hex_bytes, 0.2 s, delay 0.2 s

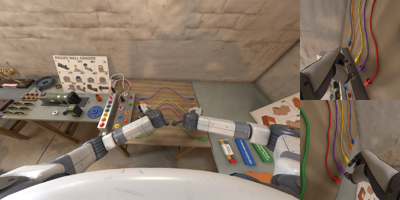R 323 610 325, 64 77 -4, 9 -3 100, 10, tips 15 29 124, 15 65 125, 7 43 74, -10 40 66, -21 39 59. L -71 600 352, -64 76 7, -8 2 -100, 10, tips 15 -29 124, 15 -65 126, 6 -44 74, -10 -40 66, -21 -39 60. Base. Head 0 52. Camera 655, 0 78 62, 100 0 0

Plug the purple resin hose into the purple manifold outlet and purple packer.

800800800800800800E3F8008008008008008008008008008008008008008008008047FE80D800800800E38800800800800800800800800800800800800800800800800800800800800
